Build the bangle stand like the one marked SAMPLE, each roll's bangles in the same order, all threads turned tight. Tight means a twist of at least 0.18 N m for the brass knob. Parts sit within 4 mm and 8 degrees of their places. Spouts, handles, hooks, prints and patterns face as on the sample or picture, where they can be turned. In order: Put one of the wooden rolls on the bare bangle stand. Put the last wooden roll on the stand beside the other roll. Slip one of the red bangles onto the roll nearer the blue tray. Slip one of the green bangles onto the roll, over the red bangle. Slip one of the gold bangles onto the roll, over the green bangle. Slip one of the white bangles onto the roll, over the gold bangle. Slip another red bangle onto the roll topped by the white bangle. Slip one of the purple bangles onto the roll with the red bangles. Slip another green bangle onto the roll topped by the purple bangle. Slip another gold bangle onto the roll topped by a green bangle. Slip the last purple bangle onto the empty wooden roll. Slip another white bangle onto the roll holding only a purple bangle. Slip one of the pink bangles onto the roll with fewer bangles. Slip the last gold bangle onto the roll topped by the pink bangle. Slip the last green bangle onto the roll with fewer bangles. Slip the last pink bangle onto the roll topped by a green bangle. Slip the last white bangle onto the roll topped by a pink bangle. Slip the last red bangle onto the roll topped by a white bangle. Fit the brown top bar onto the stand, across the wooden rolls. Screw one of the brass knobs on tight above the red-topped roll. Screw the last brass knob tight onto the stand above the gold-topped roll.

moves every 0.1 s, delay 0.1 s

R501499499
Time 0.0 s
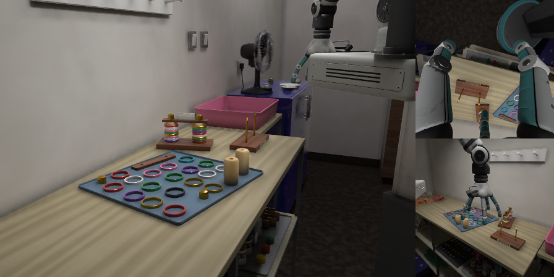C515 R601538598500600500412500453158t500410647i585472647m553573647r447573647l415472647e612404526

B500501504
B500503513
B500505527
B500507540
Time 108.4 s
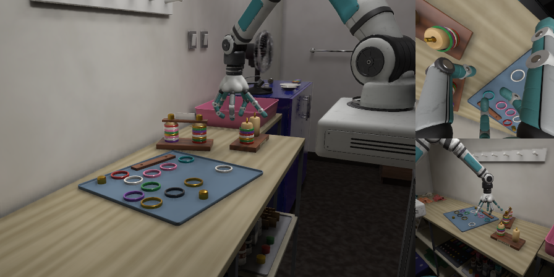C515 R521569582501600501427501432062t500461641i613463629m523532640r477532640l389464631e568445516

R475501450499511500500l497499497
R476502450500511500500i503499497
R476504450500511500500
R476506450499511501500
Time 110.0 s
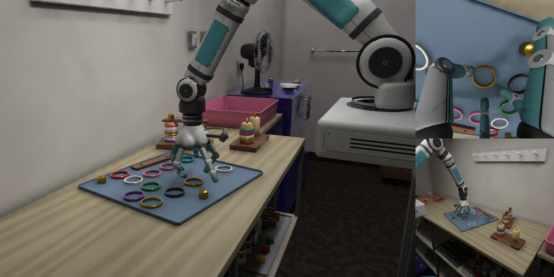C515 R487599518501600500403501475062t500461641i613464629m523532640r477532640l388464630e540452495

hold
hold
R501499501
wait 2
R502499501
R502500502
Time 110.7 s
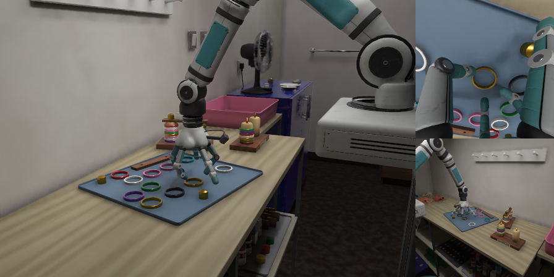C515 R487600518501600500403501475062t500461641i613464629m523532640r477532640l388464630e540453495

hold
hold
hold
R501504501
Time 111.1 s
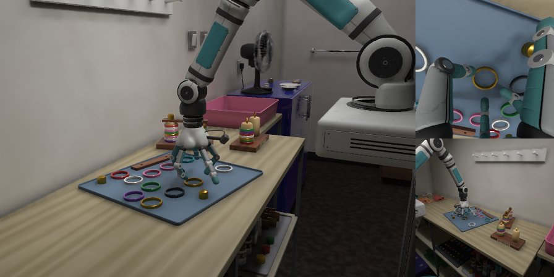C515 R487600519501600500403501475062t500461641i613464629m523532640r477532640l388464630e540453496

R501510502
R501513502
R501512501
R501509500
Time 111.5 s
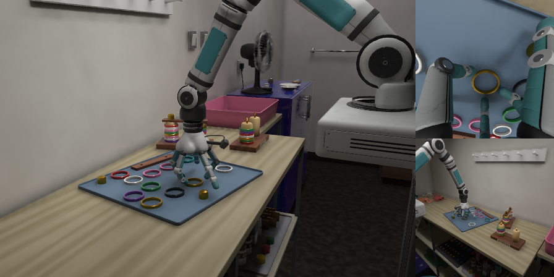C515 R487604519501600500403501475062t500461641i613464629m523532640r477532640l388464630e538455497

R501508500
hold
R501503500
Rm500500501
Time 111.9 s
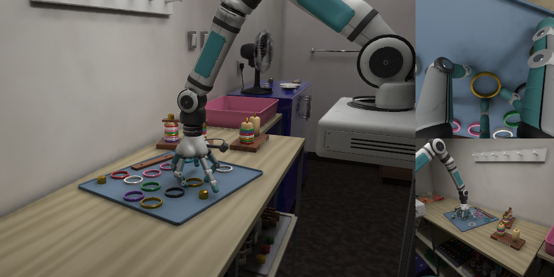C515 R487606519501600501403501475062t500461641i613464629m523531640r477532640l388464630e536457497

Rr500500501
Rt500502498m499498498r501498498l499500499
R502504501t500506494m497496494r503496494
R502506501t500510492m495493493r505493493
R500505500t500510494m497496495r503496495
R500504500t500505501i499500501m500500501r500500501
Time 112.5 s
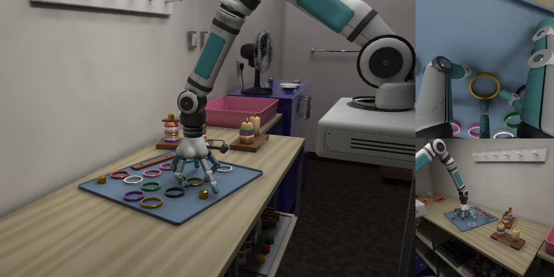C515 R488607519501600500403501475054t500464636i613464629m520528636r479528636l389464631e536458498

Rt500501503i496501504m499499501r501499501l501500500
Ri494502505l502501502
R500500499l503501502
R500494499i496501503l501500501
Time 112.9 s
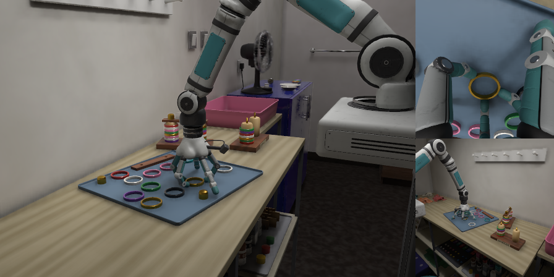C515 R488607519502600501403502475055t500463637i610465632m521528636r479528636l392465634e536458498

R501484500t500504498i494502504m498497497r502497497l501500501
R502472501t500505497i494502505l503501502
R505460507i495502504l502501501
R508452513
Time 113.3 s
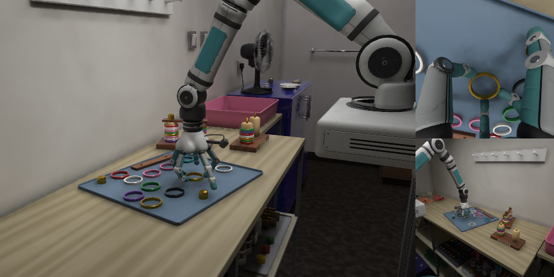C515 R487601519501600500403501475054t500464638i603467637m520528635r480527635l394466636e539454496

R513452522i499500500m498498499r502498499l503501502
R516457530500499500500i499500500l505501503
R520464536
R522470541500499499500
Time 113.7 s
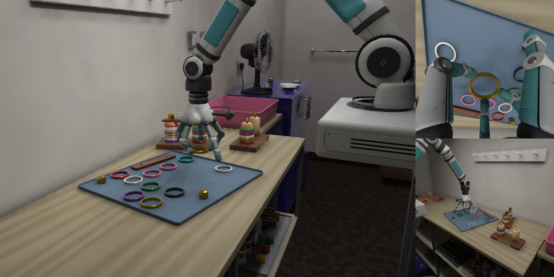C515 R492582528500600501403500474054t500464637i600468639m520528635r480528635l398467638e552443495

R523475544500499499500
R524480545500498500500
R525483547
R526486547
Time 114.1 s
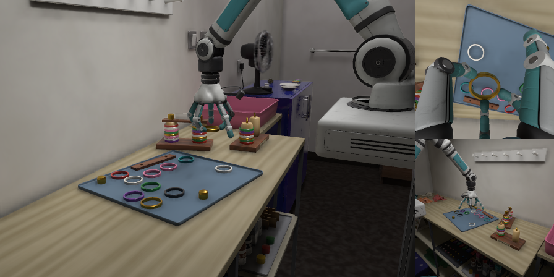C515 R502571546500600500404500472054t500464637i600468639m520528635r480528635l400467639e561439500

R526489547500499499500
R526491548
R526493549501499500500
R526494548501499500500
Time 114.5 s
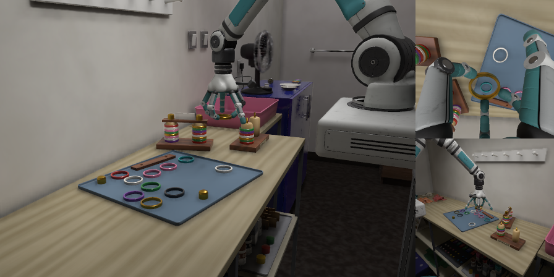C515 R513566567501600500404501471054t500464637i600468639m520528635r480528635l400467639e566440507

R526495548501499500500
R526496548500498500500
R526497548
R526499548501499500500
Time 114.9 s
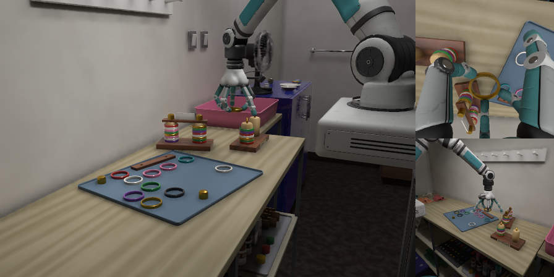C515 R524564588501600500405500469054t500464637i600468639m520528635r480528635l400467639e569444517

R526503547
R524507545
R519514535t500504498m499497500r501498500
R513520523
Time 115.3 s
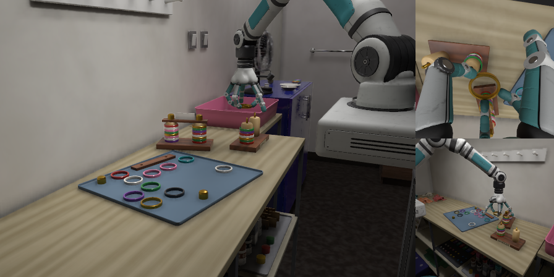C515 R535565609500600500405500468054t500464637i600468639m520528635r480528635l400467639e572452528

R506519510
R502513502
R500506498501499500500
hold
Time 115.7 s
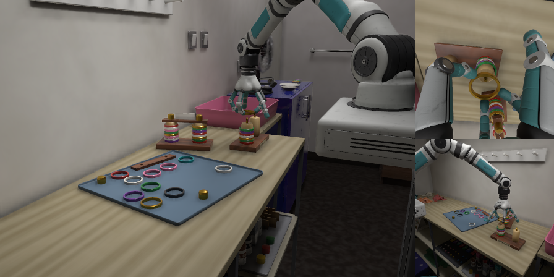C515 R539573615501600500405500468054t500464637i600468639m521528636r479528635l400467639e572458534

hold
hold
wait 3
R500498498
hold
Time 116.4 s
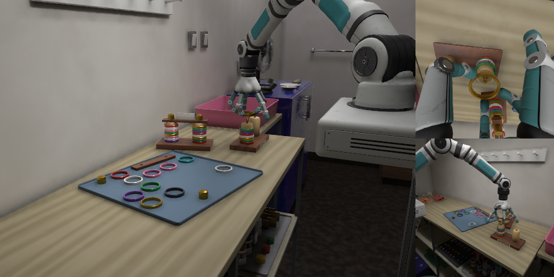C515 R538574615501600500406501467054t500464637i600468639m521528636r479528635l400467639e572458534

hold
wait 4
R500508499
R499518499
R499524499
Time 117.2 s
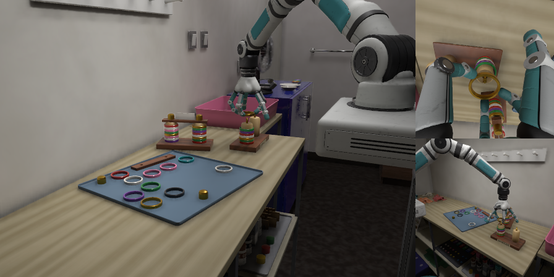C515 R538575615501600500406501467054t500464637i600468639m521528636r479528635l400467639e572459534

R500524499
R501519499
R501512499
hold
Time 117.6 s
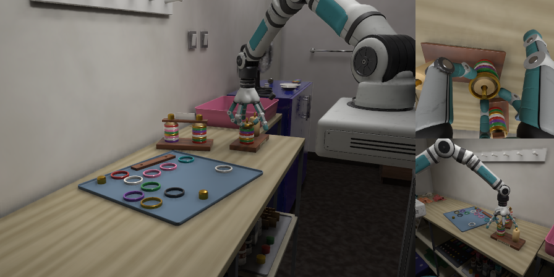C515 R538585615501600500406501467054t500464637i600468639m521528636r479528635l400467639e571464538

hold
R501499498
hold
R500499499t500503499m498498499r502498499
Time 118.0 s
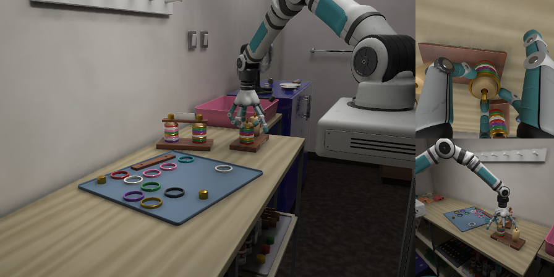C515 R538586615501600500406501467054t500464637i600468639m521528636r479528635l400467639e570465538

R500500499t500501500m499499500r501499500
Rt500499500m500500501r500500501
R501499499t500499501m501501501r499501501
R501496499m501501502r499501502
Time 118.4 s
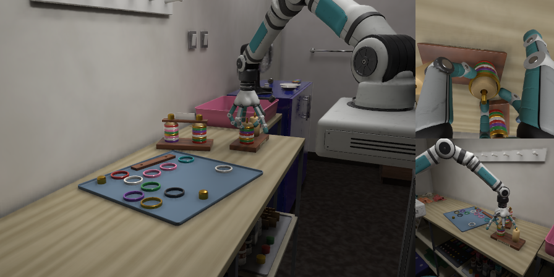C515 R538587615501600500406501467056t500463638i600468639m521529637r479529636l400467639e570465538

R500486499m501501502r499501502
R498475496t500498503m502502504r498502504
R488472482500502500500t500499502i506498496m501502503l494498496
R477475467500503500500i509497494l491497494
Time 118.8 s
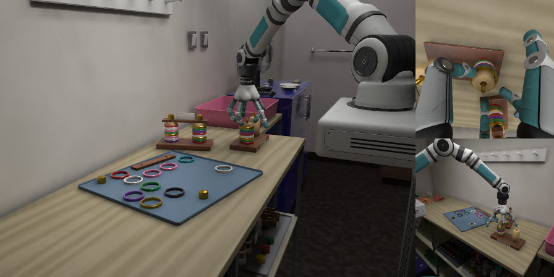C515 R537580614500600501405501467061t500461640i600468639m523531640r477531640l400467639e571462536

R470482458500506500500i509497493l491497493
R468489456500510500500i506498494l493498494
R468494455499514500500t500499500i503499497l495499496
R468496455499517500500i502499498
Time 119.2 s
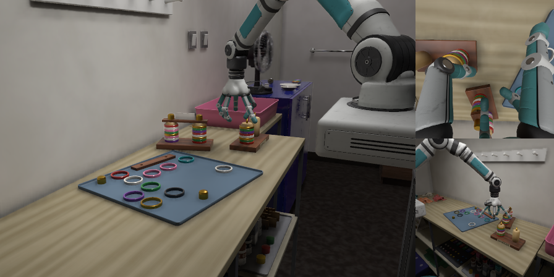C515 R524574596501600501402501479062t500462640i608465634m523532641r477531641l390464631e567452526

R468497455500518500500i505498496
R468498455500517500500i503499498
R468498455499517500500i504499496
R468499456499518500500
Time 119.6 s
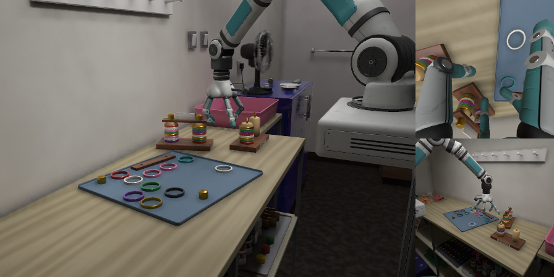C515 R509573577501600501400501505062t500461641i611464631m523532641r477531641l387464629e561448516

R468500456500518501500
R468500455500518501500
R468500455499518500500i502499498
R468501456499517500500
